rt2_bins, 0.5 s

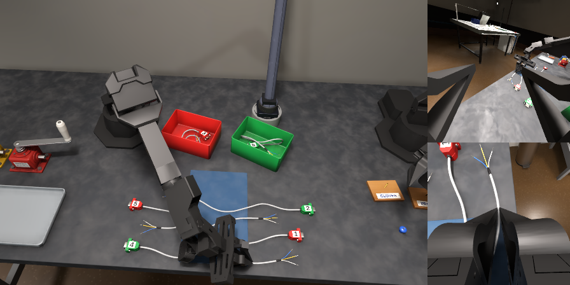R 498 -68 811, 1 62 -79, 100 -2 0, 2. L 410 283 1004, 63 -77 -13, -75 -64 15, 66. Camera 770 -136 1561, -65 -4 -76, -6 100 1

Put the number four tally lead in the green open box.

0 123 104 167 123 137 117 255 128 128 128 128 128 128 0
